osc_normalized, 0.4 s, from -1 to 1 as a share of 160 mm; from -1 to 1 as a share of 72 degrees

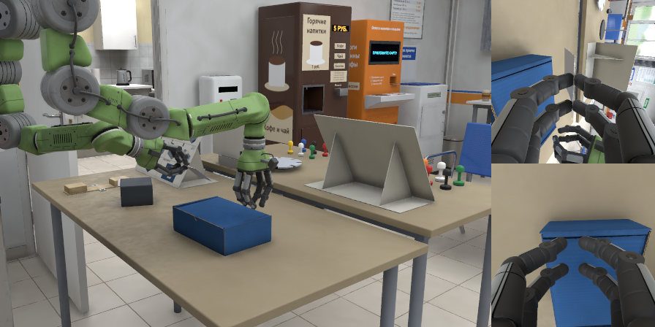R 543 -235 123, -1 1 -100, -100 -3 1, 12, tips 18 -14 147, 18 14 147, -18 14 147, -18 -14 147. L 445 -13 204, 90 4 -43, 43 1 90, 0, tips 18 6 146, 18 -6 146, -18 -6 146, -18 6 147. Base. Camera -244 -1224 510, 59 77 -22, 79 -61 0

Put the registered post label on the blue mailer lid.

[-0.001, -0.001, 0.002, 0.000, 0.000, 0.000, 0.82, 0.000, 0.000, 0.000, 0.000, 0.000, 0.000, 0.000, 0.000, 0.000, 0.000, 0.000, 0.000, 0.002, 0.000, -0.001, 0.000, 0.000, 0.000, 1.00, 0.000, 0.000, 0.000, 0.000, 0.000, 0.000, 0.000, 0.000, 0.000, 0.000, 0.000, 0.000, 0.055, -0.272, 0.004]
